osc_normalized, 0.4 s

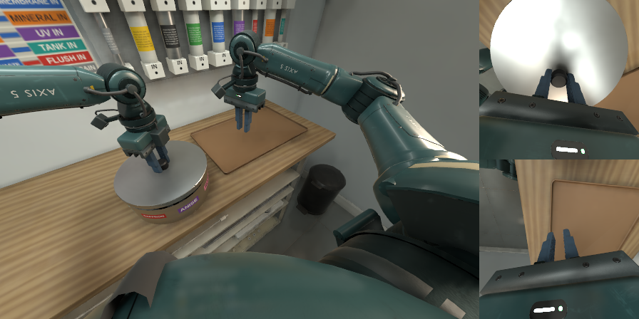R 492 -240 972, 0 1 -100, 88 48 0, 18. L 473 23 938, -1 0 -100, 80 -60 0, 29. Base. Head -26 44. Camera 103 -36 1252, 64 -31 -70, -44 -90 0

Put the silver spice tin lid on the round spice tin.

[0.000, 0.000, 0.000, 0.000, 0.000, 0.000, 0.68, -0.002, 0.012, -0.043, 0.000, 0.000, 0.000, 0.64, 0.000, 0.000, 0.000, 0.000, 0.000]
